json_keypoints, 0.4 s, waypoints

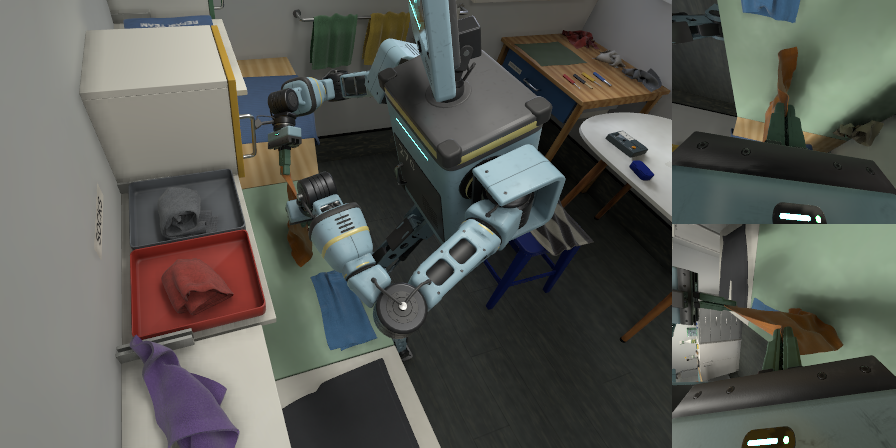R 411 -204 206, 19 76 -62, 41 -63 -65, 2. L 414 3 205, -3 -38 -93, 100 -1 -3, 2. Base. Camera 657 667 1012, -30 -59 -75, -93 35 10
{"right": {"points": [389.0, -295.0, 280.5, 406.8, -196.6, 213.2, 415.8, -210.5, 198.8]}, "left": {"points": [417.1, 47.9, 315.9, 424.6, 2.6, 204.4, 402.6, 2.8, 205.1]}, "base": [0.0, 0.0, 0.000]}

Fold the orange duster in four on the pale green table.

{"right": {"points": [370.5, -294.2, 274.5, 383.5, -197.2, 204.4, 391.0, -209.9, 190.9]}, "left": {"points": [397.1, 48.5, 306.4, 400.9, 3.3, 194.7, 377.5, 3.5, 196.2]}, "base": [0.1, 0.0, 0.000]}
